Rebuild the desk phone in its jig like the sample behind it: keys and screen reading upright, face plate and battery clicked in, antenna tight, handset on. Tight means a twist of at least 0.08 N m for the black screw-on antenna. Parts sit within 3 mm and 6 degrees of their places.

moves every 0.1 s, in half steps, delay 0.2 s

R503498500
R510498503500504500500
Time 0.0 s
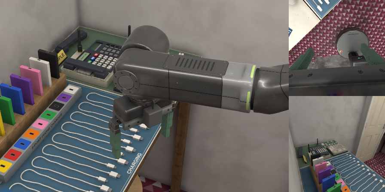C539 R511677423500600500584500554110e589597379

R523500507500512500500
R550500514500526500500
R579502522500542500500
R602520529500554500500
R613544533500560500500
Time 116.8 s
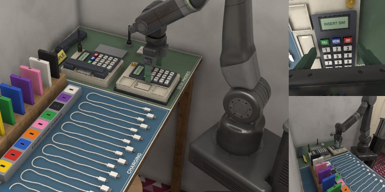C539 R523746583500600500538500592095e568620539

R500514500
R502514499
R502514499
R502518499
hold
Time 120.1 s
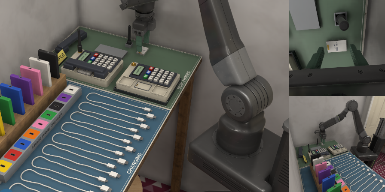C539 R513751635500600500539500592059e550636571

R502518499
R502516499
R502510499
hold
hold
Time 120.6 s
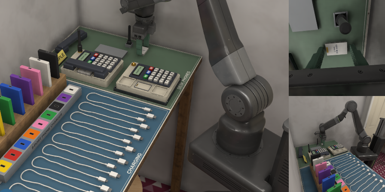C539 R513755635500600500539500592059e549638572

R500498497500498500480
hold
hold
hold
hold
hold
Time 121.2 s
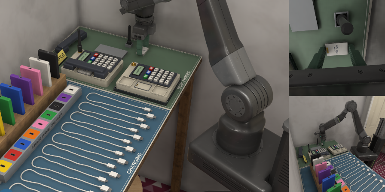C539 R513756634500600500538500592049e548638572

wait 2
R502480486500510500500
R502460470500520500500
R501444443500536500500
R501440418500554500500
R501452395500570500500
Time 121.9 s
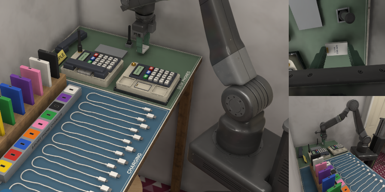C539 R513750630500600500548500588049e550635569

R501474379500580500500
R500490375498584501500
R500496375498584501500
R502500374497586500500
R500500375497584500500
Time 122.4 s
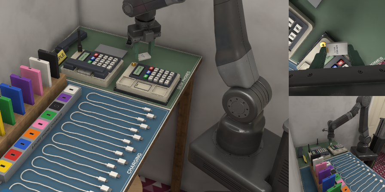C539 R513742600500600501593500537049e560624549

R500500388498576501500
R501502408500564500500
R502512435500546500500
R500520462498528501500
R499514483
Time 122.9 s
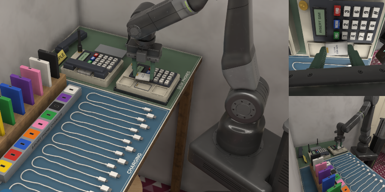C539 R513742571500600501595500470049e568619534

R501504494
R502500499500500500500
hold
hold
R500502500
R500504500
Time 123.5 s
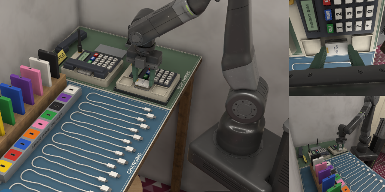C539 R513745567500600500592500462049e567619533

R500508500
R503510500
R503510500
R500508500
R500508500
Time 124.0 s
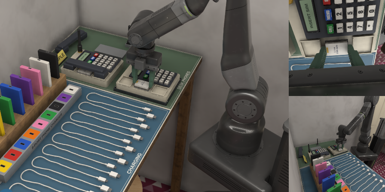C539 R513747567500600500592500462049e566620533

R500510500
R500514500
R500516500
hold
hold
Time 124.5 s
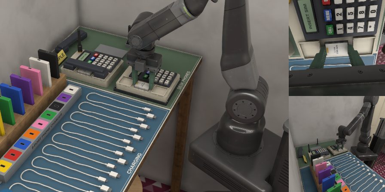C539 R513748567500600500592500462049e564620533

R500508500
R500500500500502500510
R500498500500502500505
hold
hold
hold
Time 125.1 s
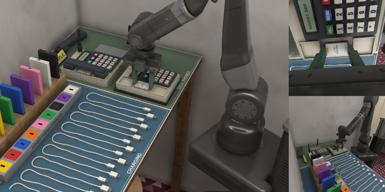C539 R513748567500600500592500462052e565620533

hold
hold
hold
hold
hold
R499480511500498500500
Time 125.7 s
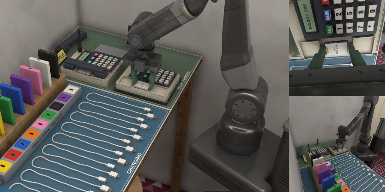C539 R513748567500600500592500461054e565620533

R496456527500494500476
R491436550502490499500
R489426573502486499500
R484436599503482500500
R481454617504478499500
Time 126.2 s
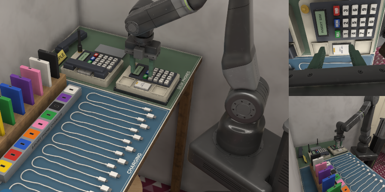C539 R512737575500600501594500466054e569619534

R479478624504474499500
R478494627504474499500
R480500629504476499500
R478500627504476499500
R480500623504474499500
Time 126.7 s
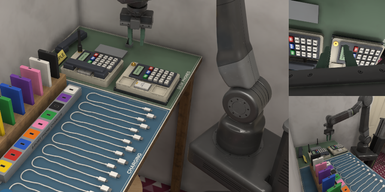C539 R506729608500600503599500488030e562623545

R481500617506476501500
R484500599506480501500
R487502577504484499500
R490514549503490500500
R496530527
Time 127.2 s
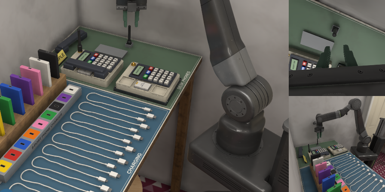C539 R501729638500600506600500509030e550633564

R500552510501498502500
R501570502
R500566500
R500550497
R500524497
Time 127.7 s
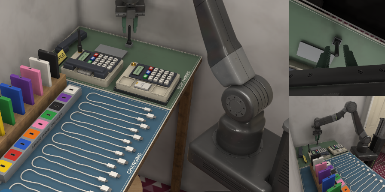C539 R500742644499600507599500513030e545639571

hold
R502498499
hold
R502500499
R502508499
R502518499
R502524499
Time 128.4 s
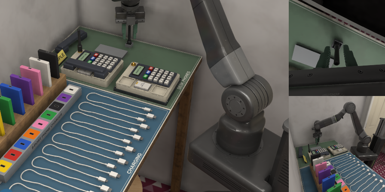C539 R500747644499600507599500512030e544641573

R500522497
R500512497
hold
hold
R502498499500500500482
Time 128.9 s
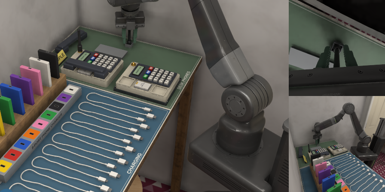C539 R500752644499600507599500512030e542643575

hold
hold
hold
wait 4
R502480499
R502460496500496500500
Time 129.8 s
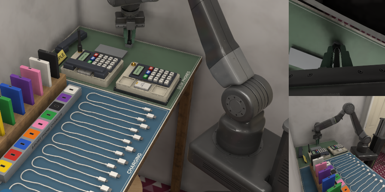C539 R500752644499600507599500512017e542643575

R503438482500482500500
R505428465500466500500
R507434441500444500500
R509450424500424500500
R510472413500412500500
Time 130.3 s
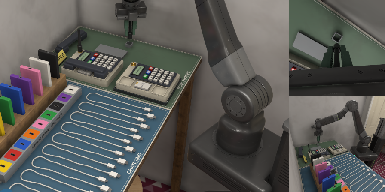C539 R500739639498600507595500531017e547637569

R511490407500406500500
R511500407500404500500
R509500409499406498500
R510506416499414498500
R510512426500424500500
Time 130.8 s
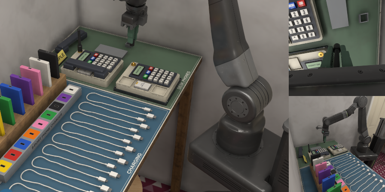C539 R503734615493600503540500592017e556627554

R508520445500444500500
R504524466500466500500
R502518486500484500500
hold
R502498499
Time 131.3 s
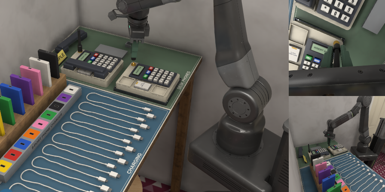C539 R504739600493600500488499599017e559624547

hold
hold
R502502499
R502508499
R502512499498500501500
R502514499
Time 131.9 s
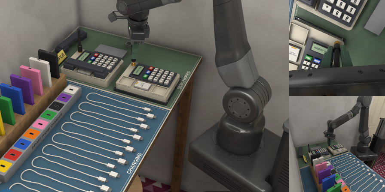C539 R504740600493600500487499599017e559624547

R503512500
R502508499500508500500
R502504499500544500500
R502502499500584500500
R502502499500604500500
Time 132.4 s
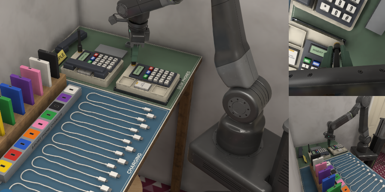C539 R505743600493600499493500600017e557625548

R502502499500608500500
R502502499500608500500
R502502499500608500500
R502502499498608501500
R502502499498610501500
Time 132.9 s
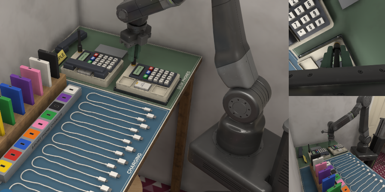C539 R505743600495600506578500563017e557624547

R502502499500610500500
R502502499500608500500
R500502497498608501500
R500502497498610501500
R500502497500610500500
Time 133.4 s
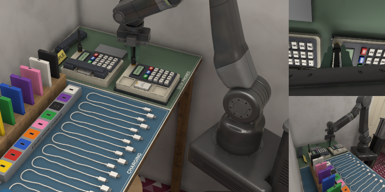C539 R505743600502600507595500468017e555625547

R500502497500608500500
R500502497498608501500
R502502499498608501500
R502502499500610500500
R502502499500602500500
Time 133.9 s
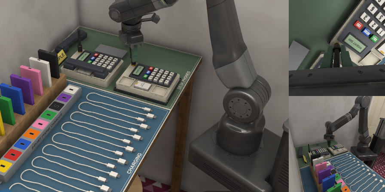C539 R505743600507600501524500403017e553626548

R502502499500564500500
R502502499500524500500
hold
hold
R502498499
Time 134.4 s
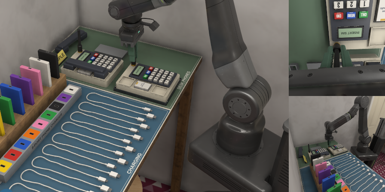C539 R505743600506600498466500406017e552627550

hold
hold
hold
R502500499500500500510
R502500499500500500508
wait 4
R502498499498482501500
R502500499498436504500
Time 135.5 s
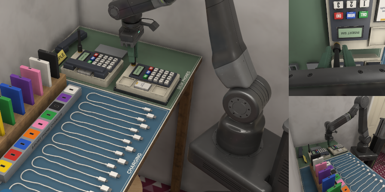C539 R505743600506600497466500406025e552627550

R502500499497400505500
R502500499497386505500
R500498500498382507500
R501498502498382507500
R503498500498382504500
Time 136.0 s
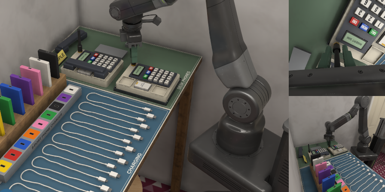C539 R505743600505600499528497404025e553627549

R502498499498382504500
R502498499500382503500
R502498499500382503500
R502498499498382501500
R502498499500382500500
